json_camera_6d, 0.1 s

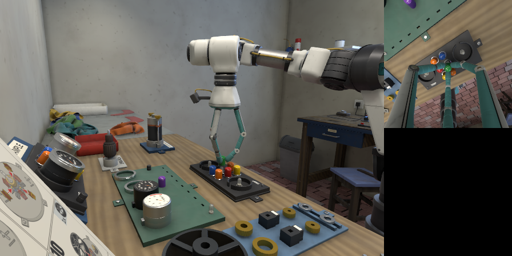R 87 85 662, -1 98 20, 57 -16 81, 15, tips 0 -14 200, 13 6 200, -11 7 200. Camera 1126, 1 -98 -20
{"arm": {"position": [0.087, 0.085, 0.662], "rotation": [-0.823, -0.121, 0.555, 0.568, -0.163, 0.806], "gripper": 0.015, "thumb": [0.000, -0.014, 0.200], "index": [0.013, 0.006, 0.200], "middle": [-0.011, 0.007, 0.200]}}

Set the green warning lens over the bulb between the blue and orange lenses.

{"arm": {"position": [0.087, 0.100, 0.665], "rotation": [-0.823, -0.121, 0.555, 0.568, -0.162, 0.807], "gripper": 0.000, "thumb": [0.000, -0.009, 0.198], "index": [0.005, 0.001, 0.197], "middle": [-0.004, 0.002, 0.197]}}
